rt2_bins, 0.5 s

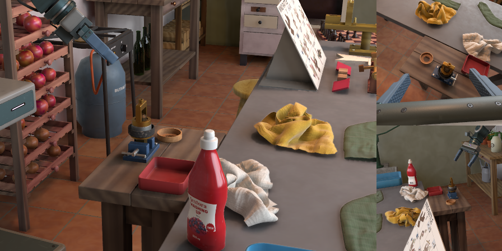R 534 -16 218, 62 31 -72, 60 -79 17, 110. Camera 1193 -1163 565, -35 86 -36, 92 38 2

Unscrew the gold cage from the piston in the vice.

0 169 136 123 96 144 81 0
